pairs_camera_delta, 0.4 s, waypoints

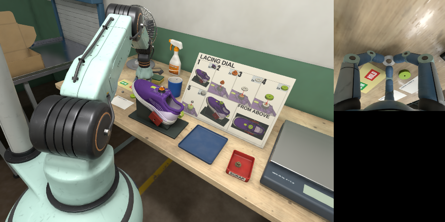R -126 -118 1091, -5 81 59, -45 51 -73, 23, tips 0 -21 132, 16 9 132, -17 10 132. Base. Camera 572, 6 -80 -59

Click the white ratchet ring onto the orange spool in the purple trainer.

position x=+20 y=-104 z=-114 rotation rx=+0.1 ry=+1.3 rz=+1.1 grip=-15 thumb thumb_x=+0 thumb_y=+2 thumb_z=-1 index index_x=-4 index_y=-2 index_z=-2 middle middle_x=+3 middle_y=-2 middle_z=-2 | base forward=+0 left=+0 turn_left=+0.0
